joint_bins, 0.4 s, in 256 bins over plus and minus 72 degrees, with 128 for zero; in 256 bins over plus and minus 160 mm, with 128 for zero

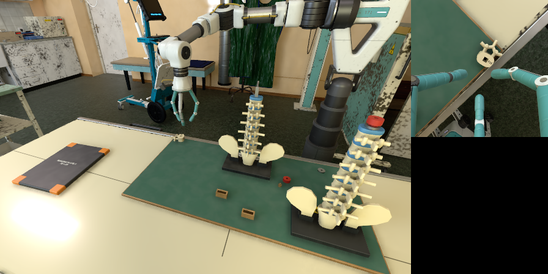R joints 88 87 -105 69 -83 72 -33, 410 -668 845, -1 1 -100, -97 -24 1, 44, tips 0 -29 199, 24 14 199, -24 14 199. Torso joints 370. Base. Camera 1148 -297 1253, -80 -30 -52, -34 94 -1

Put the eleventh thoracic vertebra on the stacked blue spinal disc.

131 123 113 117 139 120 157 64 128 128 128 128 128 128 128 128 128 128 128 128 128
